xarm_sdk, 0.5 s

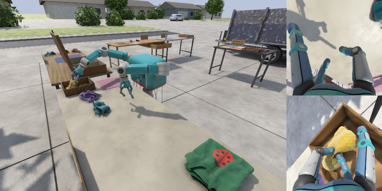R 730 -286 113, 67 0 -74, -74 1 -67, 4, tips 0 -7 122, 76 0 122, 0 10 121, -76 0 122. L 445 307 117, -10 0 -100, 100 -1 -10, 37, tips 0 25 123, 94 0 110, 0 -25 123, -96 0 108. Base. Camera 892 1174 640, -50 -72 -49, -82 58 -1
right.set_servo_cartesian([729.7, -286.0, 113.0, -138.1, 0.5, -90.4])
right.set_gripper_position(27)
right.move_thumb(0.0, -7.2, 121.7)
right.move_index(75.6, 0.0, 122.2)
right.move_middle(0.0, 10.2, 120.9)
right.move_ring(-75.8, 0.0, 122.0)
left.set_servo_cartesian([444.5, 306.7, 116.7, -174.4, -0.2, 89.7])
left.set_gripper_position(248)
left.move_thumb(0.0, 25.3, 123.1)
left.move_index(94.4, 0.0, 110.2)
left.move_middle(0.0, -25.0, 123.4)
left.move_ring(-96.2, 0.0, 108.4)
base.move(0.0, 0.0, 0.0)

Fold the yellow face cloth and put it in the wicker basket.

right.set_servo_cartesian([724.6, -286.3, 108.1, -139.2, 0.4, -90.6])
right.set_gripper_position(3)
right.move_thumb(0.0, 6.8, 112.5)
right.move_index(75.5, 0.0, 122.2)
right.move_middle(0.0, -8.2, 108.5)
right.move_ring(-75.5, 0.0, 122.1)
left.set_servo_cartesian([444.3, 306.8, 116.8, -174.4, -0.2, 89.7])
left.set_gripper_position(251)
left.move_thumb(0.0, 25.4, 123.1)
left.move_index(96.4, 0.0, 108.2)
left.move_middle(0.0, -25.5, 123.4)
left.move_ring(-96.3, 0.0, 108.4)
base.move(-0.2, 0.0, 0.0)
